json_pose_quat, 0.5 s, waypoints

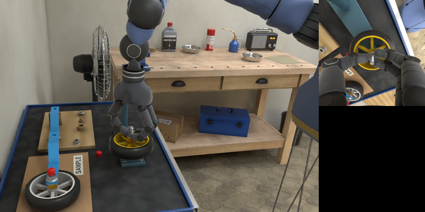R 739 -134 76, 1 -2 -100, -79 61 -2, 11, tips 0 -19 158, 15 15 160, -15 14 160. Camera 910 666 531, -27 -87 -40, -96 28 5
{"arm": {"position": [0.739, -0.134, 0.076], "rotation": [0.001, 0.442, -0.897, 0.010], "gripper": 0.011, "thumb": [0.000, -0.019, 0.158], "index": [0.015, 0.015, 0.160], "middle": [-0.015, 0.014, 0.160]}}

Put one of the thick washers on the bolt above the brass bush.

{"arm": {"position": [0.740, -0.134, 0.076], "rotation": [0.003, 0.442, -0.897, 0.005], "gripper": 0.019, "thumb": [0.000, -0.023, 0.159], "index": [0.015, 0.019, 0.160], "middle": [-0.015, 0.019, 0.160]}}
